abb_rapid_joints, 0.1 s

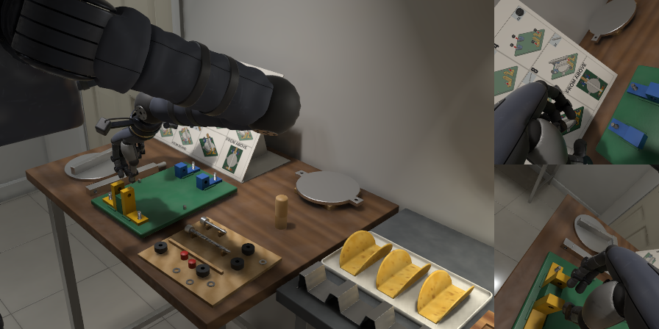R joints 64 11 -108 107 49 -40 16, 288 133 119, -2 1 -100, -4 100 1, 19, tips 15 30 124, 23 63 125, 7 64 125, -10 41 61, -21 40 56. L joints 9 34 -14 105 39 -67 -4, 510 250 131, 0 0 -100, -91 42 0, 17, tips 17 -24 106, 17 -68 108, 6 -43 74, -10 -40 66, -21 -39 59. Torso joints 920. Base. Camera -164 -884 699, 55 70 -46, 79 -61 0
T_ROB_R: MoveAbsJ [63.7,11.3,-107.7,106.6,48.5,-40.4,16.4], vmax, fine, tool0;
T_ROB_R: g_MoveTo 18.5;
T_ROB_R: Set_thumb [15.0,29.8,124.0];
T_ROB_R: Set_index [23.2,63.2,125.3];
T_ROB_R: Set_middle [6.7,63.5,125.1];
T_ROB_R: Set_ring [-9.8,40.6,61.3];
T_ROB_R: Set_little [-21.4,39.9,55.6];
T_ROB_L: MoveAbsJ [8.9,33.8,-14.3,105.4,38.6,-66.5,-4.3], vmax, fine, tool0;
T_ROB_L: g_MoveTo 16.5;
T_ROB_L: Set_thumb [17.0,-24.0,106.4];
T_ROB_L: Set_index [17.3,-67.8,107.7];
T_ROB_L: Set_middle [6.3,-43.4,74.3];
T_ROB_L: Set_ring [-9.7,-40.0,66.1];
T_ROB_L: Set_little [-21.4,-39.3,59.3];
Set_torso [920.4];
Set_base [0.0,0.0,0.0];

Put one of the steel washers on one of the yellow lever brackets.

T_ROB_R: MoveAbsJ [63.1,17.4,-106.6,110.8,44.6,-41.8,19.8], vmax, fine, tool0;
T_ROB_R: g_MoveTo 18.3;
T_ROB_R: Set_thumb [15.1,29.6,124.1];
T_ROB_R: Set_index [23.2,63.3,125.3];
T_ROB_R: Set_middle [6.6,63.6,125.0];
T_ROB_R: Set_ring [-9.9,39.6,64.2];
T_ROB_R: Set_little [-21.4,38.9,59.6];
T_ROB_L: MoveAbsJ [8.9,33.9,-14.2,105.4,38.7,-66.5,-4.3], vmax, fine, tool0;
T_ROB_L: g_MoveTo 17.6;
T_ROB_L: Set_thumb [16.5,-22.6,106.2];
T_ROB_L: Set_index [17.8,-66.8,107.7];
T_ROB_L: Set_middle [6.6,-43.0,75.0];
T_ROB_L: Set_ring [-9.8,-40.0,66.3];
T_ROB_L: Set_little [-21.4,-39.5,59.4];
